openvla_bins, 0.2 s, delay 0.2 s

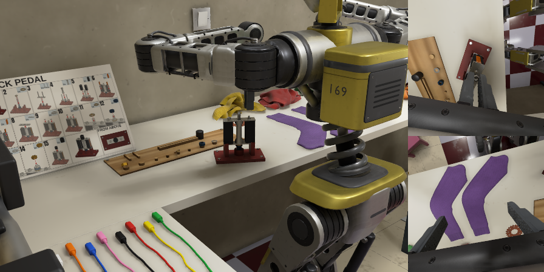R 391 -225 1389, 3 93 36, -82 22 -52, 110. L 134 -92 1238, 3 94 35, 21 34 -92, 9. Base. Camera 1347, -3 -93 -36

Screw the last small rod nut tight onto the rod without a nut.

128 128 128 128 128 128 255 128 138 132 128 128 128 0 128 128 128
